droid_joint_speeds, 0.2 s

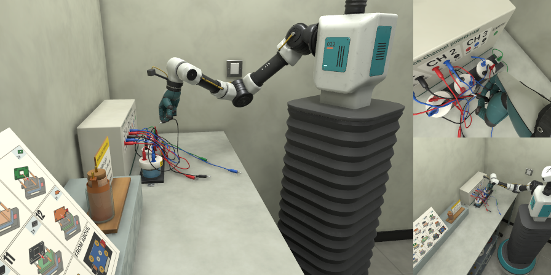R joints 19 41 99 32 -106 104, 465 -458 176, 27 45 -85, -6 -87 -48, 0, tips 18 36 107, 18 56 108, 6 45 63, -10 43 55, -22 42 50. Torso joints 452. Base. Camera 1017 562 512, -56 -76 -33, -80 59 0

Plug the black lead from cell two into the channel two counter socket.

[0.20, -0.21, -0.33, -0.48, 0.09, 0.86, 1.00, 0.000, 0.000, 0.000, 0.000, 0.000, 0.000, 0.000, 0.000, 0.000, 0.000, 0.000, 0.000, 0.000, 0.000, 0.000, 0.000, 0.000, 0.000, 0.00]
